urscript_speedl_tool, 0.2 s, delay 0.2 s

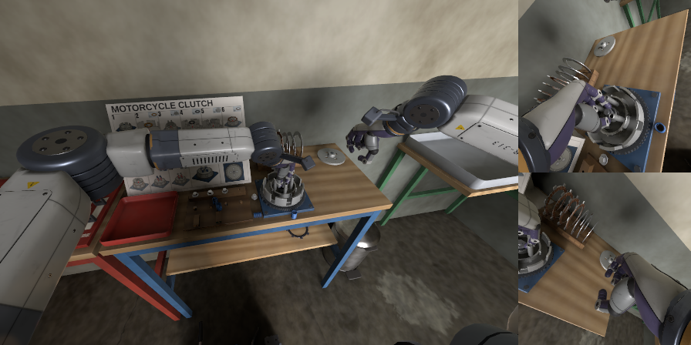R 285 314 434, 0 100 0, -18 0 98, 15, tips 17 26 106, 18 68 108, 6 43 74, -9 40 66, -21 39 59. L 79 405 421, 0 100 0, -55 0 -83, 4, tips 8 -33 124, 22 -59 126, 7 -44 70, -10 -41 61, -22 -41 56. Base. Camera 1307, 0 65 76, 100 0 0

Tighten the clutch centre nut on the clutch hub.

speedl(in_tool([0.000, 0.000, 0.000, 0.00, 0.00, 0.00]), a=5) # right
rq_move(215) # right
set_thumb([0.000, 0.000, 0.000]) # right
set_index([0.000, 0.000, 0.000]) # right
set_middle([0.000, 0.000, 0.000]) # right
set_ring([0.000, 0.000, 0.000]) # right
set_little([0.000, 0.000, 0.000]) # right
speedl(in_tool([0.000, 0.000, 0.000, 0.00, 0.00, 0.00]), a=5) # left
rq_move(255) # left
set_thumb([-0.035, 0.057, 0.011]) # left
set_index([0.028, -0.055, 0.020]) # left
set_middle([0.000, 0.000, 0.000]) # left
set_ring([0.000, 0.000, 0.000]) # left
set_little([0.000, 0.000, 0.000]) # left
set_base([0.000, 0.000, 0.00])
